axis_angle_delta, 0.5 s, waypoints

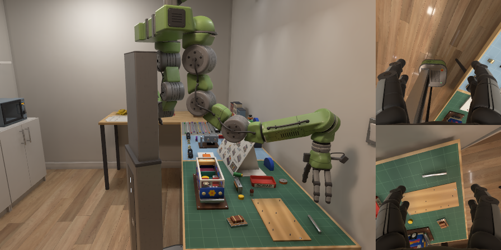R 407 -520 963, 0 0 -100, -54 -84 1, 126, tips 19 -74 147, 18 74 147, -18 74 147, -18 -73 147. L 71 551 1004, 0 -1 -100, 100 1 0, 126, tips 18 74 147, 18 -74 147, -18 -74 147, -18 74 147. Base. Camera -348 -1106 1407, 38 89 -24, 92 -39 0

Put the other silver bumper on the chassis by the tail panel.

right position: -0.5 -0.3 0.0; rotation: 0.64 -0.76 -0.08 0.4; thumb: 0.0 0.0 0.0; index: 0.0 -0.1 0.0; middle: 0.0 0.0 0.0; ring: 0.0 0.0 0.0
left position: -0.4 -0.4 0.2; rotation: 0.70 -0.71 0.03 0.4
base: 1.0 0.6 0.9
